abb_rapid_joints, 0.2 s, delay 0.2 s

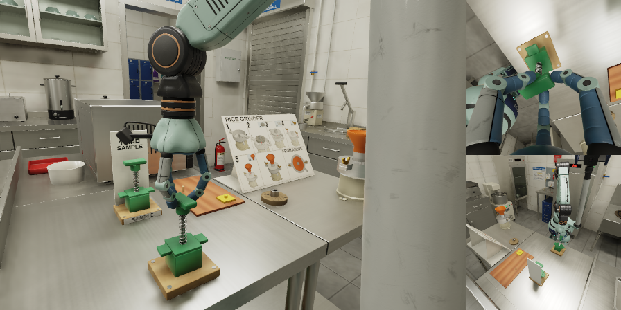R joints -42 7 116 -7 51 90, 290 260 160, 0 0 -100, 72 -69 -1, 26, tips 0 -22 146, 18 10 146, -18 11 146. Torso joints 254. Base. Camera -150 365 356, 87 -42 -24, -43 -90 4
MoveAbsJ [-41.6,6.5,116.5,-7.3,50.5,89.7], vmax, fine, tool0;
g_MoveTo 26.3;
Set_thumb [0.0,-21.6,146.1];
Set_index [18.0,10.4,146.2];
Set_middle [-17.8,11.1,146.2];
Set_torso [254.1];
Set_base [0.0,0.0,0.0];

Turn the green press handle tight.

MoveAbsJ [-40.4,5.5,118.0,-6.9,50.1,142.5], vmax, fine, tool0;
g_MoveTo 11.3;
Set_thumb [0.0,-12.9,142.4];
Set_index [7.5,4.5,141.6];
Set_middle [-8.8,2.1,142.2];
Set_base [0.0,-0.1,0.0];
